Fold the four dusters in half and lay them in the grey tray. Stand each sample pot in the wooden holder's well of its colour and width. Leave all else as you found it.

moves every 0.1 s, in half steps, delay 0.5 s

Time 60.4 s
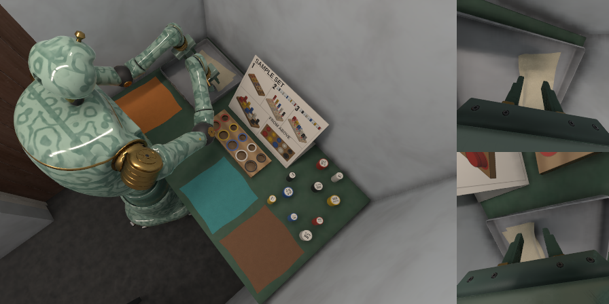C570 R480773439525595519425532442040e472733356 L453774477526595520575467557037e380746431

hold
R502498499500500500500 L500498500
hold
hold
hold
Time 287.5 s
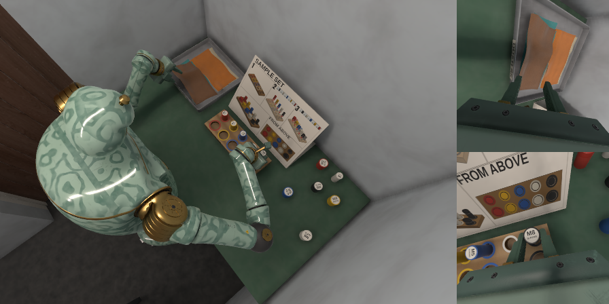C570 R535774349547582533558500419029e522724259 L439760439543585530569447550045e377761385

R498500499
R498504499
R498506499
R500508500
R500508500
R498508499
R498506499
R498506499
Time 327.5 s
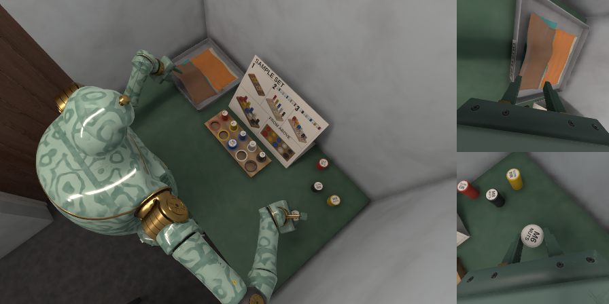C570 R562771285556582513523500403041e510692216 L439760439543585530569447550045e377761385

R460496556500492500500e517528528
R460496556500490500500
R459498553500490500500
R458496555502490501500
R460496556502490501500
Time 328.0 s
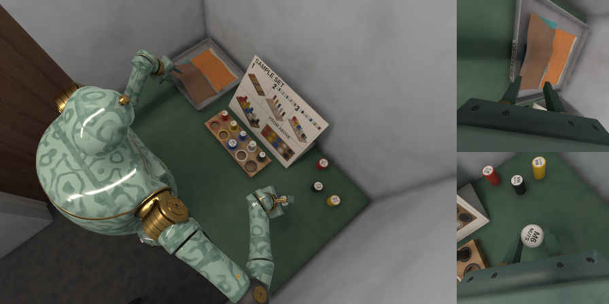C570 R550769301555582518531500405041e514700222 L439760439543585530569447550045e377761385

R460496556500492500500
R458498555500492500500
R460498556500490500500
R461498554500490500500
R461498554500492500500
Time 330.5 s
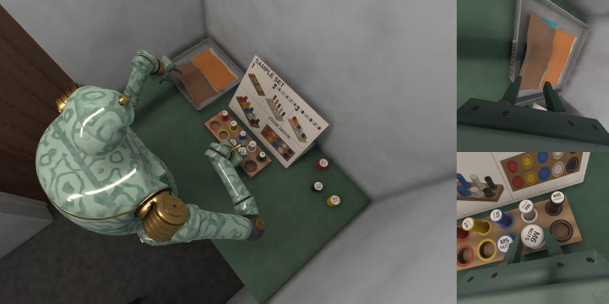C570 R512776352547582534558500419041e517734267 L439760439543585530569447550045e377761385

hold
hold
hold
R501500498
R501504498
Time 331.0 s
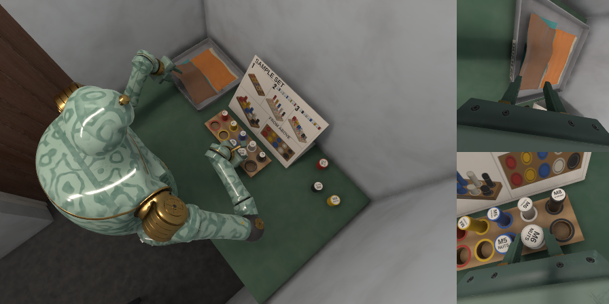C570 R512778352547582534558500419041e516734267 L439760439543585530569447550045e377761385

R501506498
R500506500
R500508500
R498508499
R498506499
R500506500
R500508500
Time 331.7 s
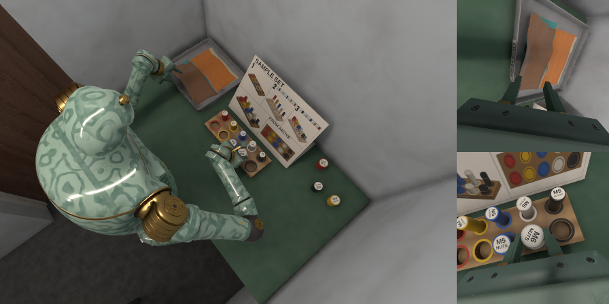C570 R513779352547582534558500419041e516734266 L439760439543585530569447550045e377761385

R498508499
R498508499
R500506500
R500506500
R500498500
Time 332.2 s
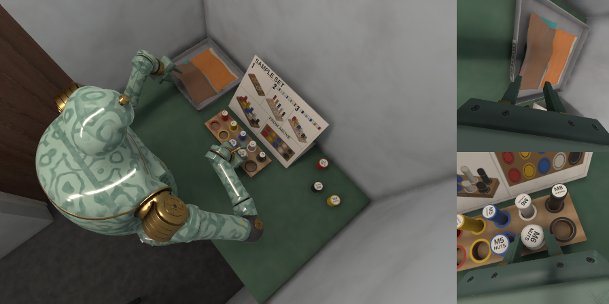C570 R513781352547582534558500419041e516735266 L439760439543585530569447550045e377761385

hold
hold
hold
hold
hold
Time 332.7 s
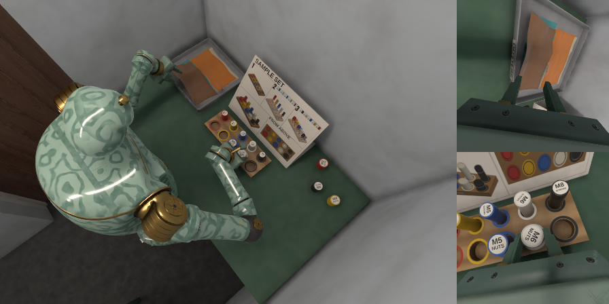C570 R512782352547581534558500419041e515735266 L439760439543585530569447550045e377761385

R501500498500500500510
hold
hold
hold
hold
hold
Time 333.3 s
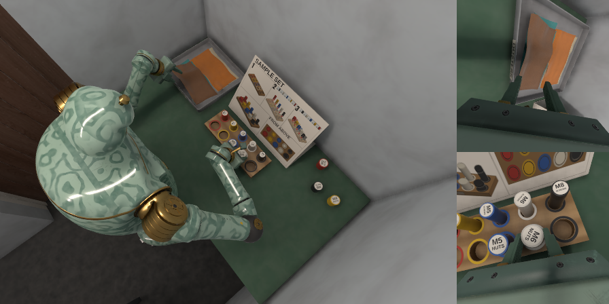C570 R512782352547582534558500419042e515735266 L439760439543585530569447550045e377761385

R498492499
R498484499
R500478500
R500472500
R500464500
R503462499
R516462487500502500500
R529466473500504500500
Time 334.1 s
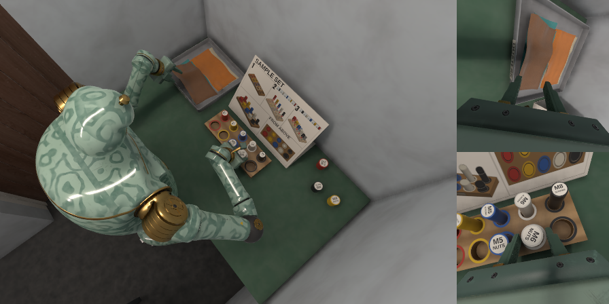C570 R512780352547582534558500419051e516734266 L439760439543585530569447550045e377761385

R537476463500504500500
R541486458500504500503
R544492457500506500500
R547494454498506499500
R545496453498506499500
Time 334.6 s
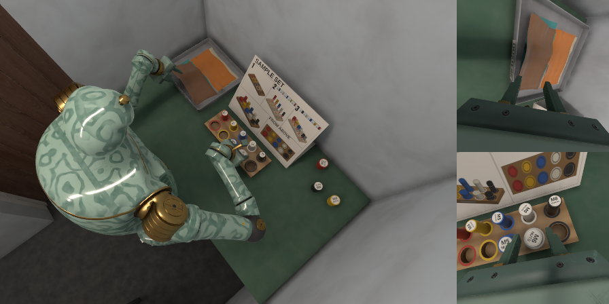C570 R516770349547582533557500418051e519730264 L439760439543585530569447550045e377761385

R547496454500506500503
R548496456500506500500
R549498461500504500500
R551500466500504500500
R554500471500506500500
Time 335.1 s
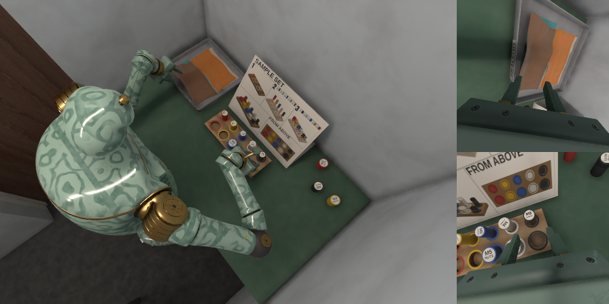C570 R528768337549582531553500415054e521722250 L439760439543585530569447550045e377761385

R554498475500506500500
R555498478500506500503
R559500479500506500500
R561500480500506500500
R563500481
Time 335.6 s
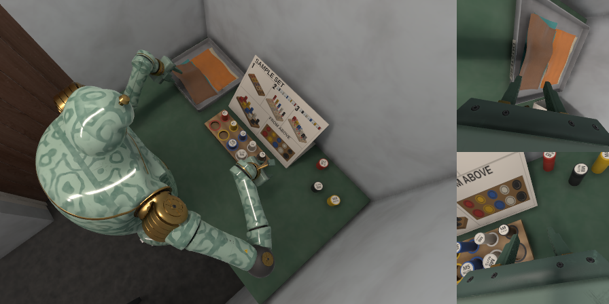C570 R540768328550582529550500413057e520714239 L439760439543585530569447550045e377761385

R564502483500504500500
R563502485500506500500
R562502487501506498503
R562500487501506498500
R563502485
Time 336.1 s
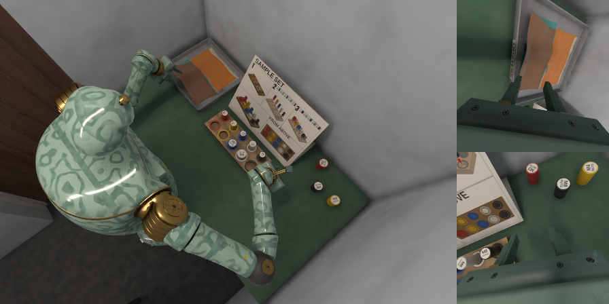C570 R556768322551582526545500411060e520710236 L439760439543585530569447550045e377761385

R562502487500504500500
R561504486500506500500
R558504487500506500500
R556506487500504500500
R552510487499504497500
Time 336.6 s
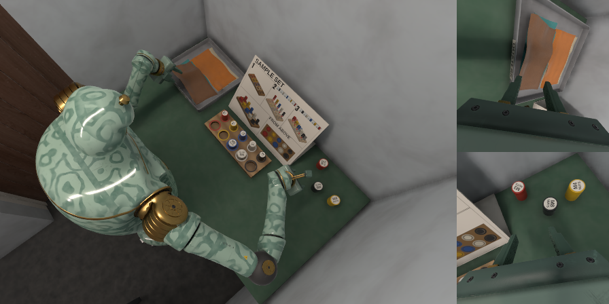C570 R573769319552582524541500409063e521710238 L439760439543585530569447550045e377761385

R542514490499504497500
R526516495
R511518498
R503520499
R498516499
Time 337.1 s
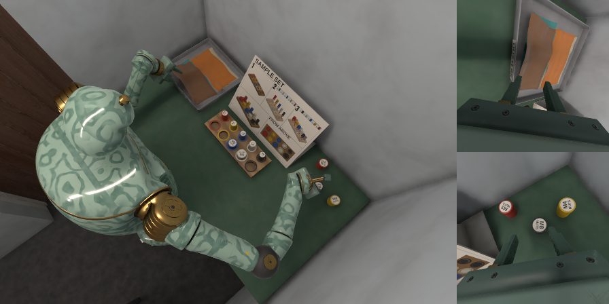C570 R591771315553582521537500407063e523711243 L439760439543585530569447550045e377761385

R498508499
hold
hold
hold
R500506500
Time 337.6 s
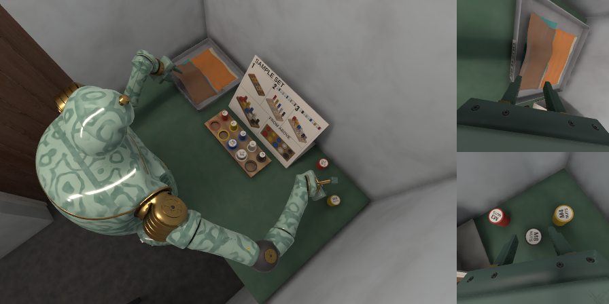C570 R594776315554582520536500407063e523714246 L439760439543585530569447550045e377761385

R500514500502502501495
R499518502
R500520500500500500496
R500522500
R500522500
R499520502
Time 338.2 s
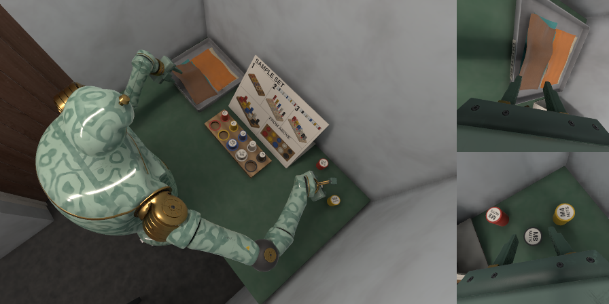C570 R594778315554582520535500406059e523714246 L439760439543585530569447550045e377761385

R499516502
hold
hold
hold
R500500500500502500496
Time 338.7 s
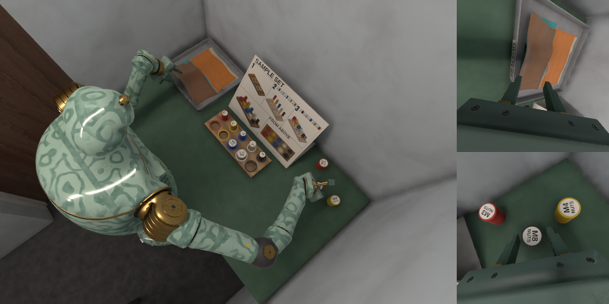C570 R594784315554582520535500406055e523717248 L439760439543585530569447550045e377761385

hold
R500498500500500500496
hold
R498498499500500500496
hold
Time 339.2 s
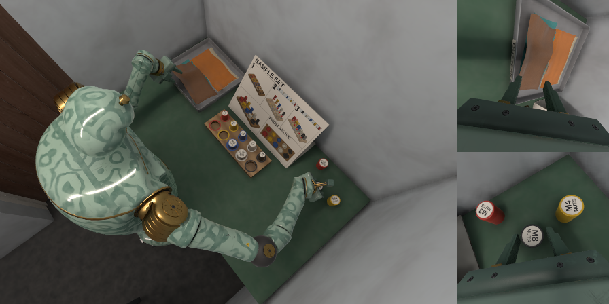C570 R595785315554582520535500406051e523718249 L439760439543585530569447550045e377761385

R500500500500500500496
hold
R500500500500500500496
hold
hold
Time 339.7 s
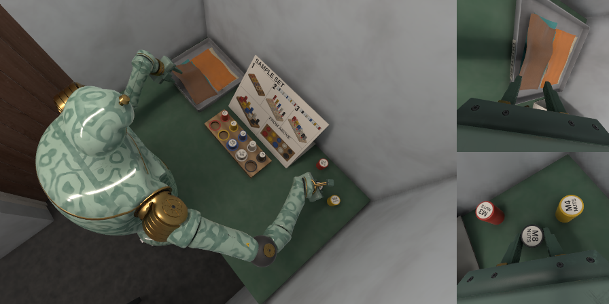C570 R594785315554582520535500406041e523718249 L439760439543585530569447550045e377761385

hold
R500492500
R500484500
R500474500
R498468499
R491462501
R481460506500498500500
R463464508500496500500
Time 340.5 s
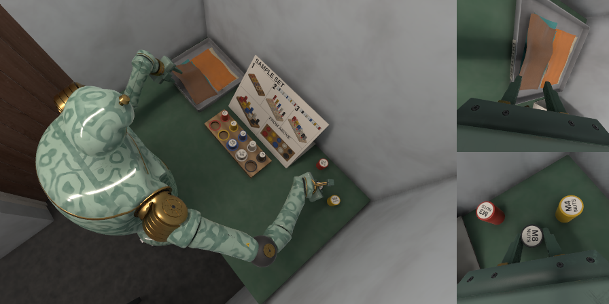C570 R595783315554582520535500406041e523717248 L439760439543585530569447550045e377761385

R446474512500494500500
R439486514500494500500
R439494514500494500500
R440498512500492500500
R436498512499492502500
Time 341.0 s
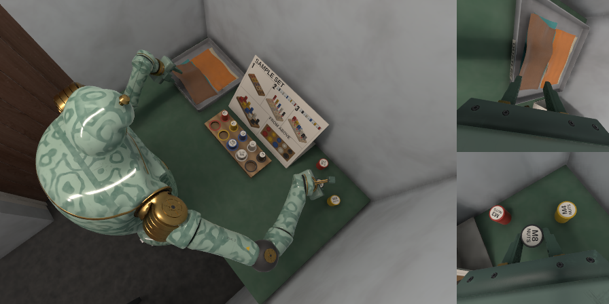C570 R590774316553582521536500407041e523713244 L439760439543585530569447550045e377761385

R436498512499494502500
R436500512500494500500
R436500512500494500500
R436500512500494500500
R437498515500492500500
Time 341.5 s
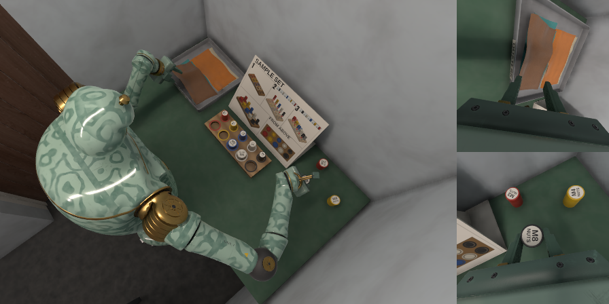C570 R572772320552582524542500409041e521712239 L439760439543585530569447550045e377761385

R438498517500492500500
R439498520499494502500
R439498520499494502500
R440494523500494500500
R443490526500494500500
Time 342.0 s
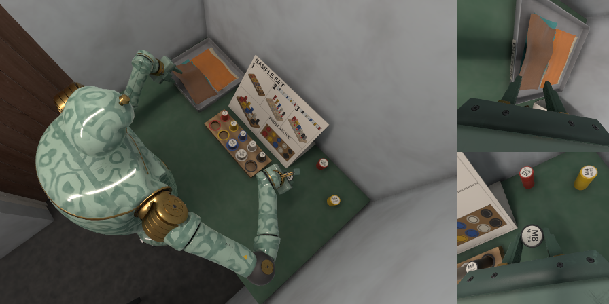C570 R555772323551582527548500412041e520713237 L439760439543585530569447550045e377761385

R444488530500494500500
R444486535500494500500
R447488534500494500500
R448492532500494500500
R449502528500494500500e501520532
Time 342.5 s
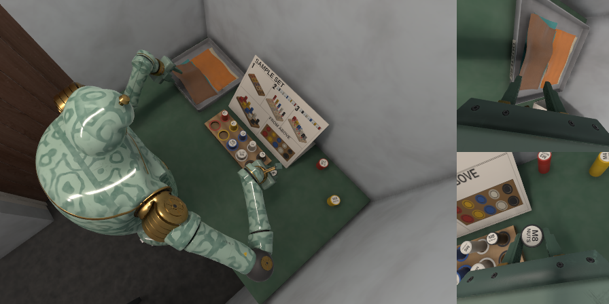C570 R539770329549582530553500415041e520716240 L439760439543585530569447550045e377761385

R457514524502494501500
R473522515
R487526506500498500500
R496524500
R500520500
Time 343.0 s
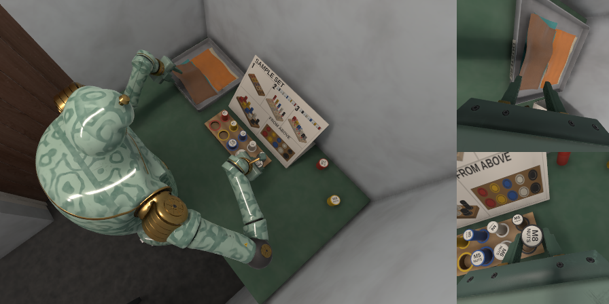C570 R526769337547582532557499418041e520723249 L439760439543585530569447550045e377761385

R501514498
R501510498
R498510499
R498508499
R500506500
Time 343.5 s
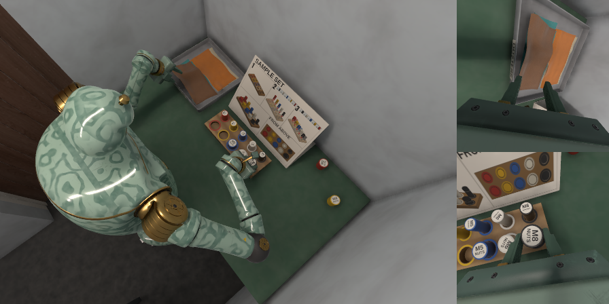C570 R523775339547582533558500419041e519726251 L439760439543585530569447550045e377761385

R501506498
hold
hold
hold
hold
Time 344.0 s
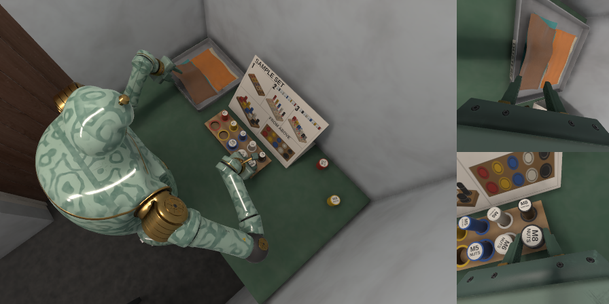C570 R523778339547582533558500419041e518727251 L439760439543585530569447550045e377761385

R499502502
R499504502
R498506499
R498506499
R500506500
R500508500
R501508498
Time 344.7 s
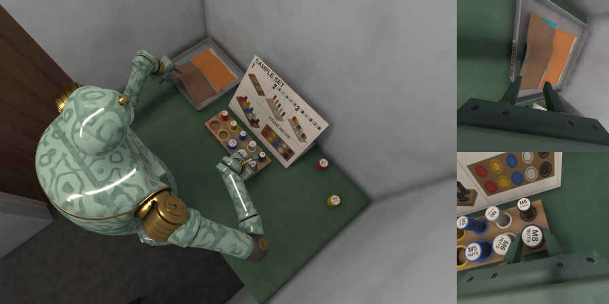C570 R523779339547582533558500419041e518727251 L439760439543585530569447550045e377761385

R501508498
R500506500
R498506499
R498508499
R498508499
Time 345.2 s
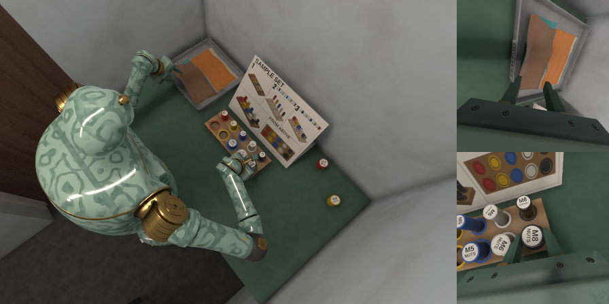C570 R523781339547582533558500419041e517728251 L439760439543585530569447550045e377761385

R500508500
R500508500
R500498500
hold
hold
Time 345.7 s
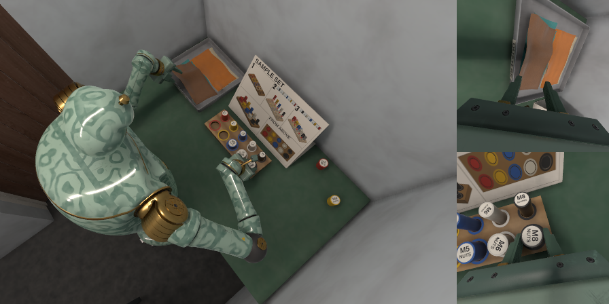C570 R523783339547582533558500419041e517729251 L439760439543585530569447550045e377761385

R498500499
hold
hold
R500500500500500500511
hold
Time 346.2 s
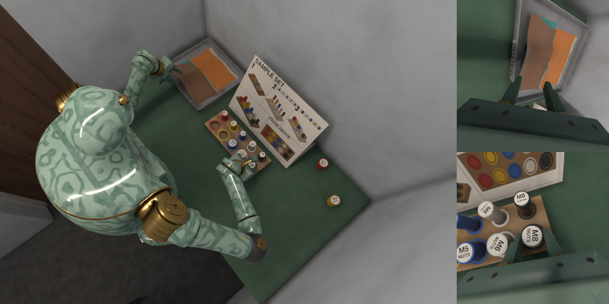C570 R523783339547582533558500419041e517729251 L439760439543585530569447550045e377761385

hold
hold
hold
hold
R500492500
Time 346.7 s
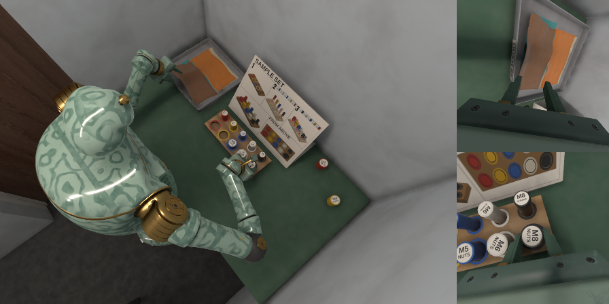C570 R523783339547582533558500419052e517729251 L439760439543585530569447550045e377761385

R500484500
R500476500
R500470500
R500464500
R503460497
R519460488500504500500
R536464477500506500500
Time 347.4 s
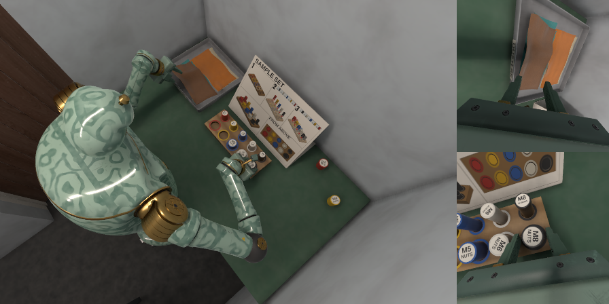C570 R523780339547582533558500419052e517728251 L439760439543585530569447550045e377761385

R547476471500508500500
R551486466500508500504
R554492465500508500500
R556492463500508500500
R558496466500510500500
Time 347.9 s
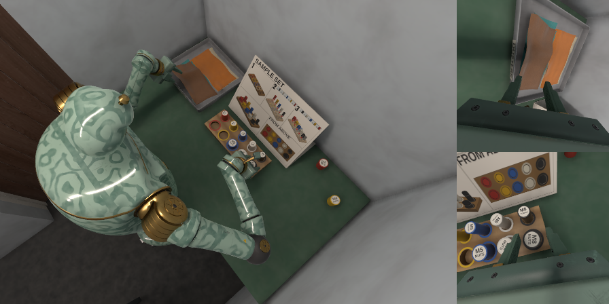C570 R528770336548582532556500417052e520723248 L439760439543585530569447550045e377761385

R559498467500510500500
R559498469500508500500
R558498470500508500503
R558500470500508500500
R560500471500510500500
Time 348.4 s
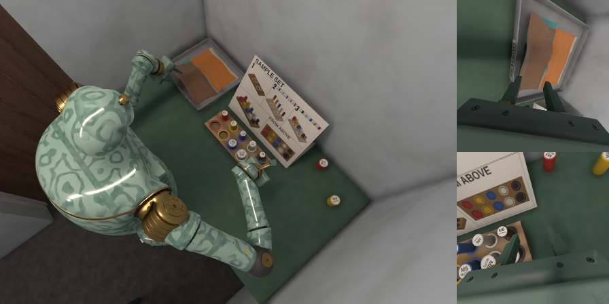C570 R543768327550582528549500413056e520715240 L439760439543585530569447550045e377761385

R560498471500510500500
R560498471498508499500
R561500474498508499500
R560500476501508498503
R560500476501510498500
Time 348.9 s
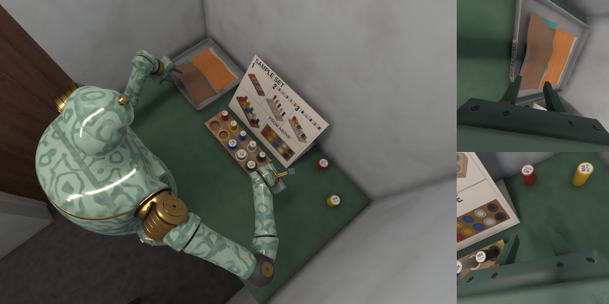C570 R558768320551582525542500409059e520710235 L439760439543585530569447550045e377761385

R561500474500510500500
R560502476500508500500
R560502476500508500500
R560502476500510500500
R560502476501510498500
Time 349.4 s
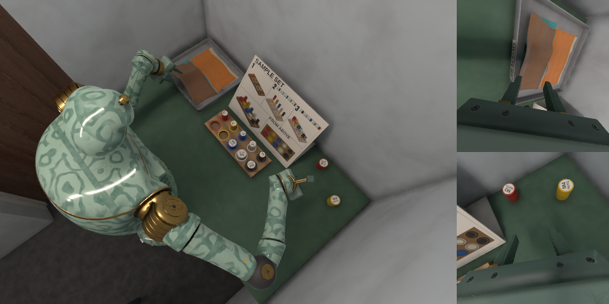C570 R574769313554582520535500406062e520708235 L439760439543585530569447550045e377761385

R560502477501508498500
R560500477500508500500
R557502479500508500500
R555506480501508498500
R552508481501506498500
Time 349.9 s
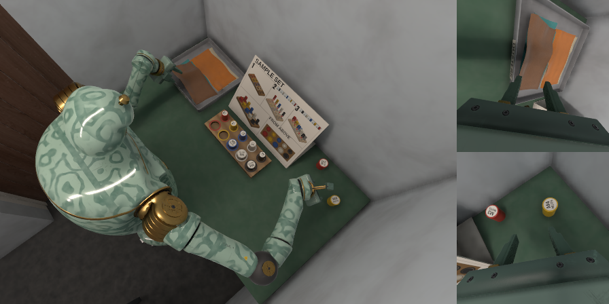C570 R593770306555582515526500404062e522709238 L439760439543585530569447550045e377761385

R543512482498506499500
R528516489
R512516496
R503518499
R500516500
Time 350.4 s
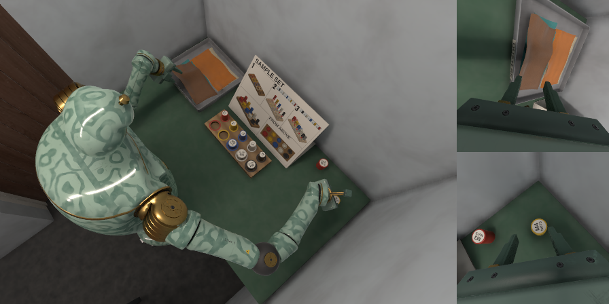C570 R606771301556582512521501402062e524711245 L439760439543585530569447550045e377761385

R500510500
hold
hold
R498498499
R498500499
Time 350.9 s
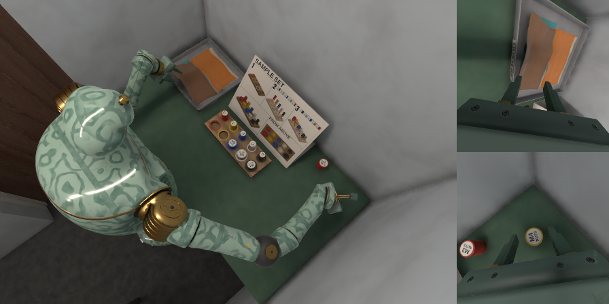C570 R610776300556582511519500402062e524714249 L439760439543585530569447550045e377761385

R500506500
R500512500500502500497
R500518500
R500520500501500498497
R500522500
R498522499
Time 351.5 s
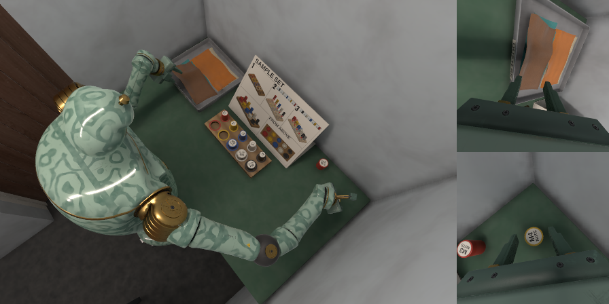C570 R610777300556582510519500402062e524714250 L439760439543585530569447550045e377761385

R500518500
R501514498
R500508500
R500502500500502500497
hold
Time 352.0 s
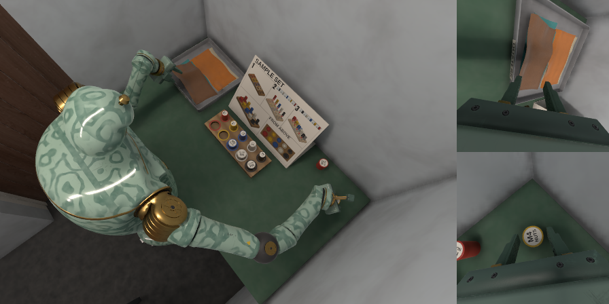C570 R611783300557582511518500402055e524716252 L439760439543585530569447550045e377761385

hold
R498498499500500500496
hold
R500498500500500500496
R500500500
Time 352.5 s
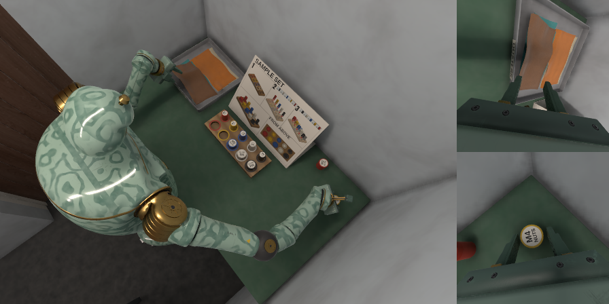C570 R611785300557582510517500402052e524717253 L439760439543585530569447550045e377761385

R500500500502500501496
hold
R498498499500500500496
hold
hold
